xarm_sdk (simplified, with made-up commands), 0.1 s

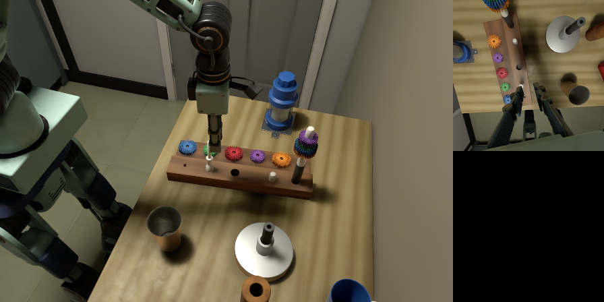R 490 120 208, 2 1 -100, 24 -97 0, 28. Base. Camera 663 -387 808, -18 61 -77, 96 30 1
arm.set_servo_cartesian([489.7, 119.6, 208.0, -179.8, -1.0, 13.9])
arm.set_gripper_position(172)
base.move(0.0, 0.0, 0.0)

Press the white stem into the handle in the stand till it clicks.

arm.set_servo_cartesian([465.0, 144.4, 195.2, -179.8, -0.2, 14.4])
base.move(-0.2, -0.1, 0.0)
